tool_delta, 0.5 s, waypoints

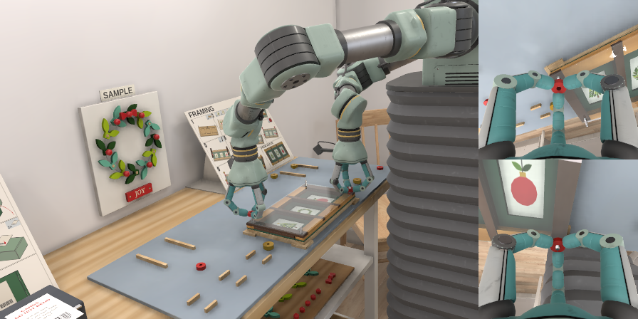R 269 450 1116, -1 100 0, 86 0 50, 17, tips 0 -17 133, 14 7 132, -14 8 133. L -10 437 977, 1 100 0, 58 -1 81, 17, tips 0 17 132, 14 -7 132, -14 -8 132. Base. Camera 492, -3 28 96, 100 9 0

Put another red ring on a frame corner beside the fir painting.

R500501501500500500507t500495500i504502501m497502500 L499499507500500500485t500498498i495502497m505503498 B500500500
